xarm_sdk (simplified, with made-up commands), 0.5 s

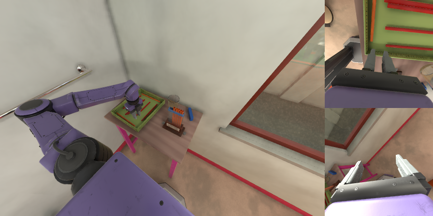R 299 -479 293, 58 -6 -81, -46 -85 -27, 94. L 365 421 103, -3 0 -100, 100 -7 -3, 23. Base. Head 35 49. Camera 114 45 658, 54 38 -75, 57 -82 0
right.set_servo_cartesian([298.6, -479.4, 293.0, -161.5, -31.3, -38.5])
right.set_gripper_position(850)
left.set_servo_cartesian([364.5, 421.1, 103.4, -178.0, 0.0, 85.8])
left.set_gripper_position(206)
base.move(0.0, 0.0, 0.0)
head.move(35.0, 49.0)

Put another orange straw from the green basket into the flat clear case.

right.set_servo_cartesian([298.6, -479.5, 292.7, -161.5, -31.3, -38.5])
left.set_servo_cartesian([347.4, 446.9, 64.3, -179.7, -16.7, 88.0])
